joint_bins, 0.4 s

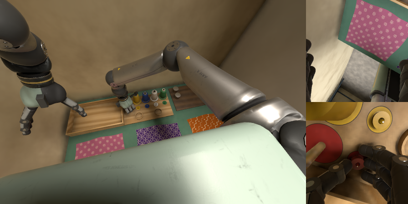R joints 86 -8 -115 75 -65 2 -36, 474 92 831, 1 0 -100, -86 -50 -1, 16, tips 0 -16 144, 23 12 145, 0 17 147, -23 12 145. L joints 152 33 -138 135 -76 47 -88, 314 289 1148, -31 29 -91, 25 -89 -37, 126, tips 0 76 145, 23 -74 147, 0 -74 147, -23 -74 147. Torso joints 779. Base. Head -12 60. Camera 118 -13 1491, 49 -10 -87, -21 -98 0

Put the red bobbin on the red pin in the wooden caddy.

127 128 127 126 129 128 127 2 128 128 128 128 128 128 128 128 128 128 128 128 128 128 128 128 128 128 128 255 128 128 128 128 128 128 128 128 128 128 128 128 128 128 128 128 128 128
